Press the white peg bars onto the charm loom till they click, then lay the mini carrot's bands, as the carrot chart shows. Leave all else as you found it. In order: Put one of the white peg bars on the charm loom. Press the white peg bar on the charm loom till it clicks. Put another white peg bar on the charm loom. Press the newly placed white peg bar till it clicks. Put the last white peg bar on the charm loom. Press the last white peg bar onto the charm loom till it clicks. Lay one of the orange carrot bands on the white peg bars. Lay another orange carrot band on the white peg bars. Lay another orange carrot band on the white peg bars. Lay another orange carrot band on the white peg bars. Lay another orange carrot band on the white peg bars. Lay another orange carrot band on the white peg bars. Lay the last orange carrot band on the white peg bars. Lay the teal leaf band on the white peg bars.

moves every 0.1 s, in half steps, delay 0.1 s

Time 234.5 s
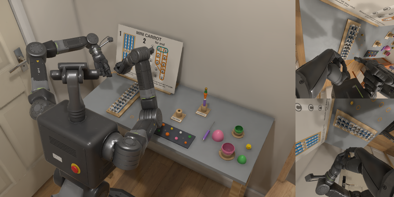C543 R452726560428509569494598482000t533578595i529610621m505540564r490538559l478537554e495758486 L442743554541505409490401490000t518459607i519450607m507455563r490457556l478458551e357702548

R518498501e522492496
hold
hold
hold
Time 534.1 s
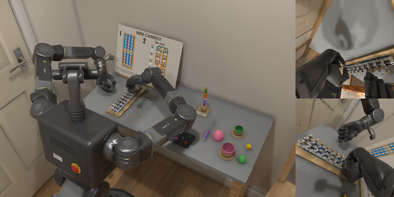C543 R470775553488599509419485557000t517544606i519554609m507545563r490543556l478541551e532741468 L443770556565528429551415513001t518465606i518441608m506457574r490460566l478461559e363705551

hold
hold
R501498490501500502500t501505497i501493495
R501498488503500503500
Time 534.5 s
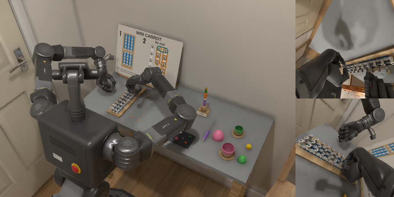C543 R470776553488599508419486557000t517544606i519554609m507545563r490543556l478541551e531741469 L443770556565528429551415513001t518465606i518441608m506457574r490460566l478461559e363705551

R504498487505500505500
R504498487505498505500
R504500487504498507500
R502500486
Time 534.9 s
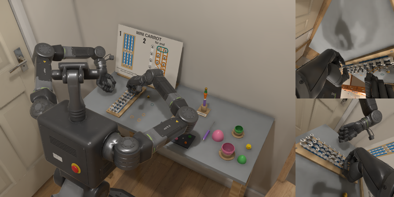C543 R470776552485598511420482557000t517545606i519554609m507545563r490543556l478541551e533742467 L443770556565528429551415513001t518465606i518441608m506457574r490460566l478461559e363705551

R501502488503500505500e507504490
R501502490
R500504492501500502500
R498506491501498502500
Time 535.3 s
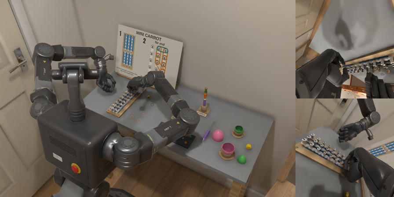C543 R471776551482598512420478557000t517545606i519555609m507545563r490543556l478541551e534743465 L443770556565528429551415513001t518465606i518441608m506457574r490460566l478461559e363705551

hold
hold
R500500492500500500500
hold
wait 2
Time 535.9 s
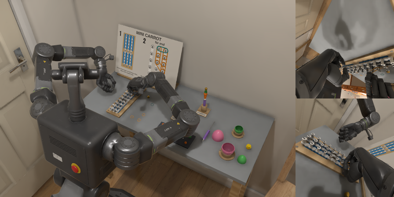C543 R471777551481597513421477556000t517545606i519555609m507545563r490543556l478541551e534744464 L443770556565528429551415513001t518465606i518441608m506457574r490460566l478461559e363705551

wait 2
R501502490
R503502488
R503502488
R503502488
R503502488501500502500
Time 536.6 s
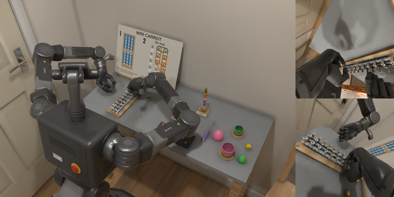C543 R471777551481597513421477556000t517545606i519555609m507545563r490543556l478541551e535745464 L443770556565528429551415513001t518465606i518441608m506457574r490460566l478461559e363705551

R504502487
R506502487501500502500
R505500489503502503500
R505500489503506505500i502491495
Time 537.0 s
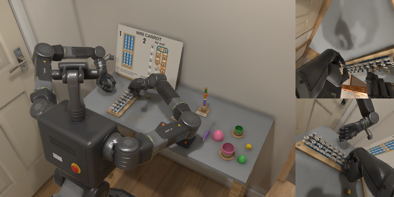C543 R472778550480597515421475557000t517546605i518555609m507545563r490543556l478541551e536746462 L443770556565528429551415513001t518465606i518441608m506457574r490460566l478461559e363705551

R506502487503508505500
R506502487503508505500
R505500489503506505500
R503500490501502502500
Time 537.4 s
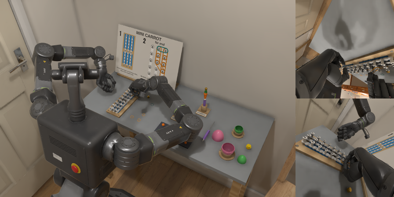C543 R473778550477596518425471560000t517546605i519556609m507545563r490543556l478541551e537747459 L443770556565528429551415513001t518465606i518441608m506457574r490460566l478461559e363705551

hold
hold
hold
R502500492502508501500
R502502492503518503500
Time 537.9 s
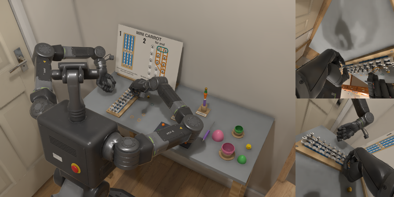C543 R473778550477596519426470560000t517546605i519556609m507545563r490543556l478541551e538748459 L443770556565528429551415513001t518465606i518441608m506457574r490460566l478461559e363705551

R504502495503528503500i501491495
R504502495505534505500t501503498
R504500495507538506500
R504500495507538506500
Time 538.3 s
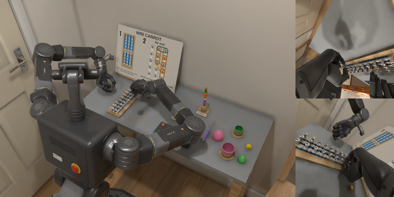C543 R474778550479595525438467571000t517546605i518556609m507545563r490543556l478541551e540747456 L443770556565528429551415513001t518465606i518441608m506457574r490460566l478461559e363705551

R503500497503538505500
R502500499498540506500
R501500498494540507500e491522504
R502500499492540508500
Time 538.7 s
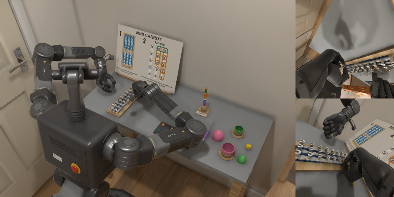C543 R474778551483593531459464584000t517546605i518555609m507545563r490543556l478541551e540750453 L443770556565528429551415513001t518465606i518441608m506457574r490460566l478461559e363705551

R502500499492540508500
R502500499492540508500
R502500499492540508500
R504500499491538510500
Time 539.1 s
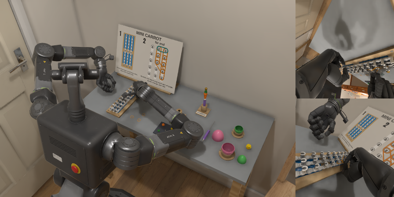C543 R474778552485594530485468593000t517546605i518555609m507545563r490543556l478541551e537754456 L443770556565528429551415513001t518465606i518441608m506457574r490460566l478461559e364705551

R504500499490536514500
R504500499491534518500
R506502500494534523500
R506502500493532525500e486518505
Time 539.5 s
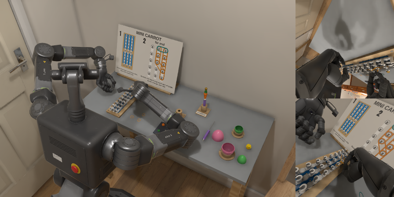C543 R474779552484595528511474596000t517545605i518555609m507545563r490543556l478541551e533758459 L443770556565528429551415513001t518465606i518441608m506457574r490460566l478461559e364705551

R506502500493532525500
R506502500493532525500
R504504499495532526500
R506502500495532526500
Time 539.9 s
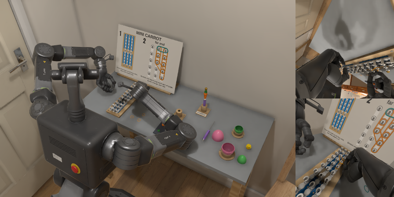C543 R474779553473592528535482592000t517545605i519554609m507545563r490543556l478541551e530762460 L443770556565528429551415513001t518465606i518441608m506457574r490460566l478461559e364705551

R507504498494526521500
R507502498495520517500
R505502497497514510500
hold
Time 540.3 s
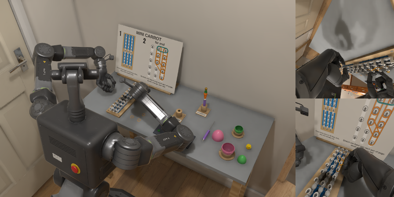C543 R474779553465589530552492585000t517545605i519554609m507545563r490543556l478541551e527765460 L443770556565528429551415513001t518465606i518441608m506457574r490460566l478461559e364705551

hold
hold
hold
R507500496504494495500
R507500496507486491500
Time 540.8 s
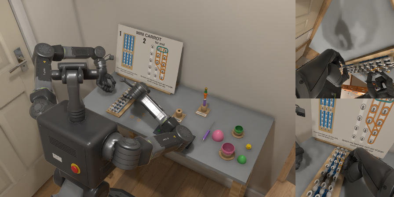C543 R473779553464588531554492584000t517544605i519554609m507545563r490543556l478541551e527766461 L443770556565528429551415513001t518465606i518441608m506457574r490460566l478461559e364705551

R509500496513480485500e522490481
R507498496515476483500
R510498494518472480500
R510498494518470480500
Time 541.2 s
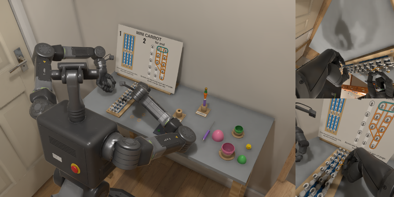C543 R474779553468589534539480590000t517544605i519554609m507545563r490543556l478541551e530764458 L443770556565528429551415513001t518465606i518441608m506457574r490460566l478461559e364705551

R510498494518470480500
R509496496517470482500
R509498498515468483500
R511498499514466485500
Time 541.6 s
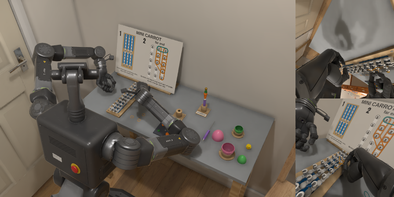C543 R475779553472588538516466592000t517545605i519554609m507545563r490543556l478541551e534763453 L443770556565528429551415513001t518465606i518441608m506457574r490460566l478461559e364705551

R511498499512464487500
R511498499512464487500
R508498500512464487500
R508498500512464487500e525446499
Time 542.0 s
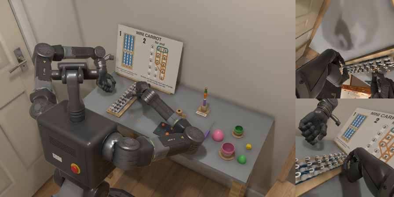C543 R475778554471588538490458590000t517545605i519554609m507545563r490543556l478541551e538758451 L443770556565528429551415513001t518465606i518441608m506457574r490460566l478461559e364705551

R508498500512462487500
R510498501511462489500
R512498503509464490500e509440511
R511498505507466490500e499472512
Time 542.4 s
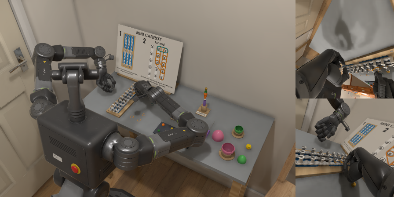C543 R475778554469588537463453580000t517545605i519554609m507545563r490543556l478541551e543746452 L443770556565528429551415513001t518465606i518441608m506457574r490460566l478461559e364705551

R509498505507464490500
R507498504507462490500
R505498504505462491500
R501496504501462490500
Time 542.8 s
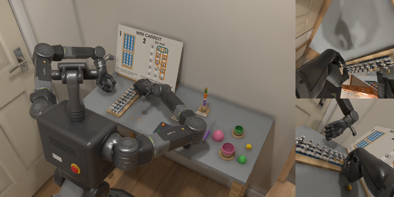C543 R476778555466589532442454567000t517545605i519554609m507545563r490543556l478541551e541745454 L443770556565528429551415513001t518465606i518441608m506457574r490460566l478461559e364705551

R499496504500468492500
R499496504500474494500
R502498501499484498500
R504498499
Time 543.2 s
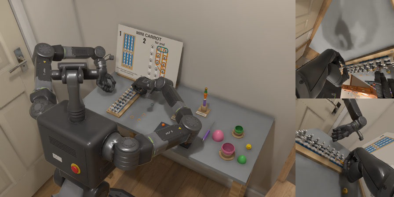C543 R475778556465590525427457553000t517545605i519554609m507545563r490543556l478541551e536749460 L443770556565528429551415513001t518465606i518441608m506457574r490460566l478461559e364705551

hold
hold
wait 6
R502500499498500493500t501503498i501494496m500500501r500500501
R502502499495500488500t501496500i501500497m500499505r500500503l500500502
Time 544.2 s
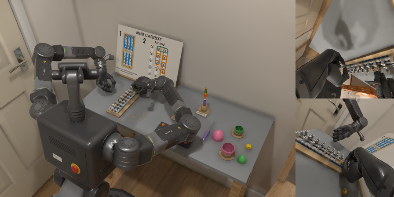C543 R475778556465590524426457552000t517545605i519554609m507545563r490543556l478541551e535749461 L443770556565528429551415513001t518465606i518441608m506457574r490460566l478461559e364705551

R501500498491500487500t500489502i499506498m499499509r500498508l501497505e498470516
R500500500493502490500t500487502i499508499m499499510r500499506l500498505
R498498501493502490500t500490501i499508500m500500503l500499503
R498498501494500490500m500500502r500500502l500500502
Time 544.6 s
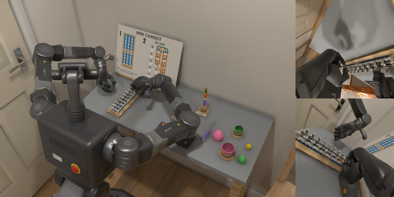C543 R475779556471594520423465554000t517536607i518560608m506543571r490541562l478539556e535744463 L443770556565528429551415513001t518465606i518441608m506457574r490460566l478461559e364705551

R496496501494500490500i499503500m500500502r500500502l501500502
R496496501494500492500m500500502
R493496502496500493500m500500502r500500502l500500502
R495498503495500495500r500499501l500500502
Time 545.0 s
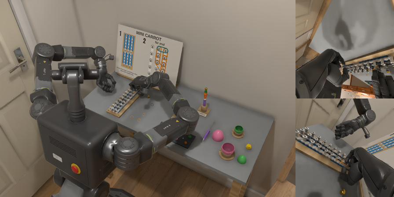C543 R474779556478596516421473555007t518532606i518563607m506543574r490541564l479539558e534741466 L443770556565528429551415513001t518465606i518441608m506457574r490460566l478461559e364705551

R495498503497500495500r500499501
R496496501497500497500
R496496501497500495500
R495496503497500495500
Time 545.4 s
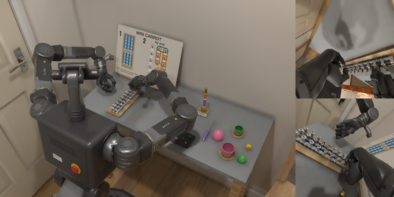C543 R473779557481597513420477556007t518531606i518563607m506543574r490540566l478539560e533739468 L443770556565528429551415513001t518465606i518441608m506457574r490460566l478461559e364705551

R493496502497500495500
R493496502i499502502
R496498499499500498500
Ri500500501
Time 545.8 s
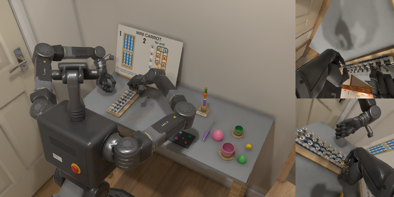C543 R472778558484598511420480556008t518531606i518564608m506543574r490540566l478539560e531737469 L443770556565528429551415513001t518465606i518441608m506457574r490460566l478461559e364705551

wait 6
Ri499500500
hold
R501500496505500505500
R501502496509500513500
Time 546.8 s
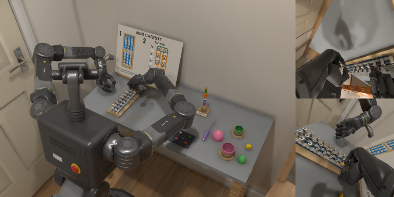C543 R472778558484598511420481556007t518531606i518563608m506543574r490540566l478539560e531737470 L443770556565528429551415513001t518465606i518441608m506457574r490460566l478461559e364705551

R504504495512500518500
R504502495514500518500
R502502494509500513500
hold
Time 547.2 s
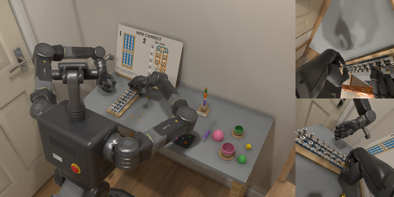C543 R472779558475595518422469554007t518531606i518563608m506543574r490540566l478539560e533743466 L443770556565528429551415513001t518465606i518441608m506457574r490460566l478461559e364705551

hold
Ri500499500
hold
hold
hold
hold
hold
hold
hold
Ri500499499
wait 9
R501486496e502490501
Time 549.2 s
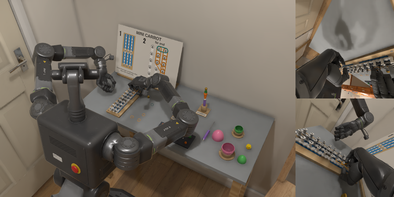C543 R472779557472594519423466554007t518531606i518562607m506543574r490540566l478539560e533745465 L443770556565528429551415513001t518465606i518441608m506457574r490460566l478461559e363705551

R501476496e504484501
R501468498i500500501e503482503
R499470498e501486502
R501472496500504500500e504482499
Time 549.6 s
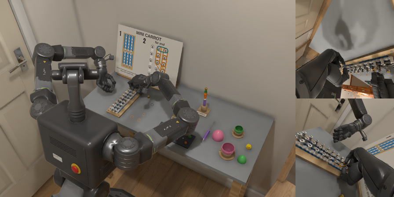C543 R472775557472594519423466554007t518531606i518563608m506543574r490540566l478539560e534742465 L443770556565528429551415513001t518465606i518441608m506457574r490460566l478461559e363705551

R503476490498510499500
R505484483494520498500i500500499
R504492476491526495500
R506494472489532495500
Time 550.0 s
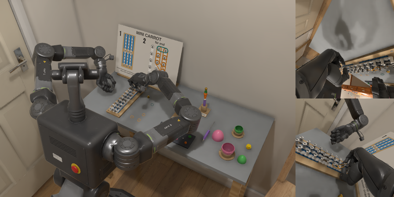C543 R473772555475595519428468562007t518531606i518563608m506543574r490540566l478539560e536738464 L443770556565528429551415513001t518465606i518441608m506457574r490460566l478461559e363705551

R506494471489536495500
R507494469489538495500
R505496468487538494500
R507496469487538494500e505442491
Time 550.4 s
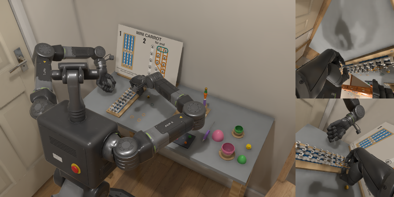C543 R474771550483597517444476580007t518531606i518563608m506543574r490540566l478539560e541728459 L443770556565528429551415513001t518465606i518441608m506457574r490460566l478461559e363705551

R504496470487538494500
R506494471487538494500
R506494471487538494500
R506494471487538494500
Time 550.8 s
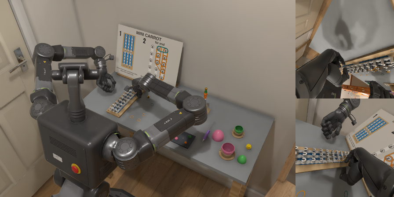C543 R476771544491599512466486593007t518531606i518563608m506543574r490540566l478539560e541718458 L443770556565528429551415513001t518465606i518441608m506457574r490460566l478461559e363705551

R506496471487540494500
R506496471487538494500
R507496469489538495500
R509498469491538495500e487476511
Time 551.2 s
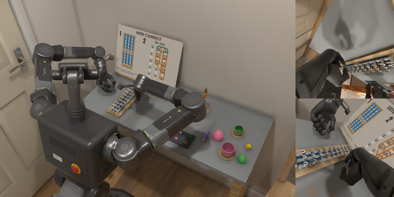C543 R477771539497600505491495599007t518531606i518563608m506543574r490540566l478539560e540714459 L443770556565528429551415513001t518465606i518441608m506457574r490460566l478461559e363705551

R509502467493540496500
R508508463495540496500
R509512461499540498500
R511514461501540498500
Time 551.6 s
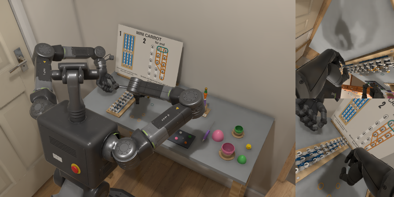C543 R479772532500600501519499598007t518531606i518563608m506543574r490540566l478539560e538711460 L443770556565528429551415513001t518465606i518441608m506457574r490460566l478461559e363705551

R511516461501540498500
R509516461501540498500
R509516459502540499500e490502514
R509516461502538499500
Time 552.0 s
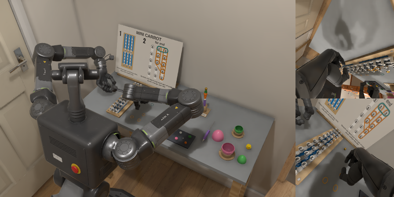C543 R481775525501600502545498589007t518531606i518563608m506543574r490540566l478539560e537712462 L443770556565528429551415513001t518465606i518441608m506457574r490460566l478461559e364705551

R511514461502538499500
R509514467500532500500
R506510472500526500500
R504506485
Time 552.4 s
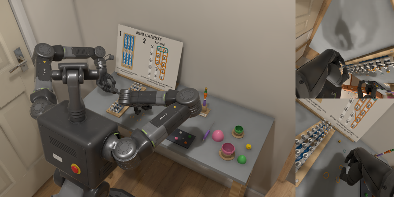C543 R483778518502600503565496576007t518531606i518563608m506543574r490540566l478539560e536713464 L443770556565528429551415513001t518465606i518441608m506457574r490460566l478461559e363705551

R502500492
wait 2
R501498498500502500500
hold
R499498498500500500500
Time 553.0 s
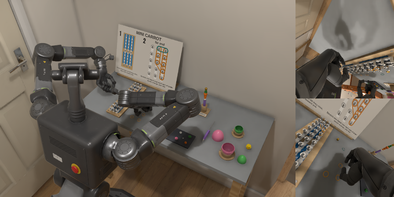C543 R483779517502600503568496573007t518531606i518563608m506543574r490540566l478539560e535714465 L443770556565528429551415513001t518465606i518441608m506457574r490460566l478461559e363705551

hold
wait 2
R501508498t500502500i500498500
R501520498t500502499i500498499m500500499l500500499
R499526496t500502500i500498500m500501500
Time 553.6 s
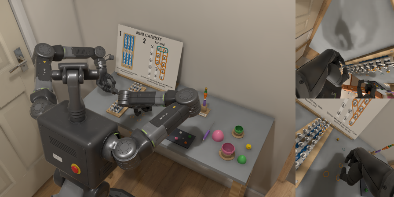C543 R483779517502600503568496573007t518532606i518563608m506543574r490540566l478539560e535714465 L443770556565528429551415513001t518465606i518441608m506457574r490460566l478461559e363705551

R499524496t500501499i500499499m500500499e496510505
R499516498t500503499i500497499m500500498r500500498l501500498
R501510498t500499500i500499500m500500501r499500500l501500500
R501508498t500501499i500498499m500500499r500500499l501500500
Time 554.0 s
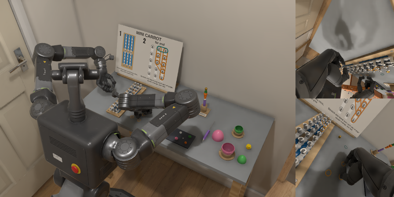C543 R483784517503600503568496573003t518534606i518561607m506543573r490540565l478539559e534717466 L443770556565528429551415513001t518465606i518441608m506457574r490460566l478461559e363705551

R501506498t500499501i500501501m500500502r500500501l500500501
R501506498t500499501l500500501
R501506498r500500501
hold
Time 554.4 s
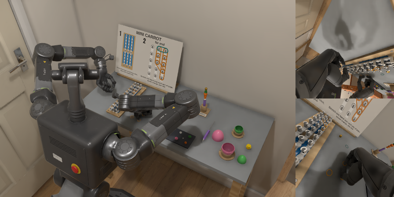C543 R483786517502600503568496573003t518534606i518560607m506543574r490540565l479539559e534718467 L443770556565528429551415513001t518465606i518441608m506457574r490460566l478461559e364705551

hold
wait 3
R501500498
R501502498
hold
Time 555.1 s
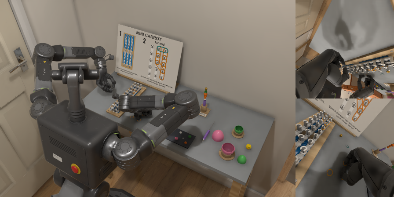C543 R483787517502600503568496573004t518533606i518561608m506543574r490540566l479539560e534718467 L443770556565528429551415513001t518465606i518441608m506457574r490460566l478461559e364705551

Ri499500500
hold
hold
R501502496t500500501
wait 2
Ri500500501
Rt500504500i500495500
hold
Ri501495500
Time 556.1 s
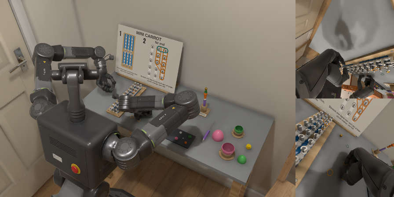C543 R483787517502600503568496573003t517534606i518560608m506543574r490540566l479539560e534718467 L443770556565528429551415513001t518465606i518441608m506457574r490460566l478461559e364705551

Ri501495500
hold
Rt500501500i500495500
Rt500502500i499500500
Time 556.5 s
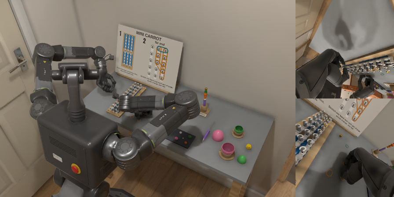C543 R483787517503600503568496573000t518538606i519556608m506543575r490540566l479539560e535718467 L443770556565528429551415513001t518465606i518441608m506457574r490460566l478461559e364705551

Ri500501500
Rt500504500
hold
Rt500504500
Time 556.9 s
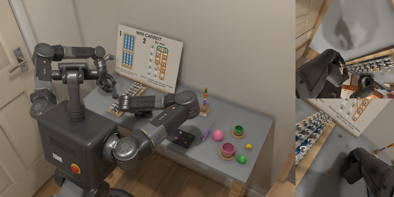C543 R483787517503600503568496573000t518540606i519556607m506543575r490540566l479539560e535718467 L443770556565528429551415513001t518465606i518441608m506457574r490460566l478461559e364705551

Rt500503500
Rt500503500
Rt500503500
Rt500504500
Rt500499500
Rt500502498i500497499m500500498r500500499l500500499
Rt501503497i501495498m500500497r500500497l501500497
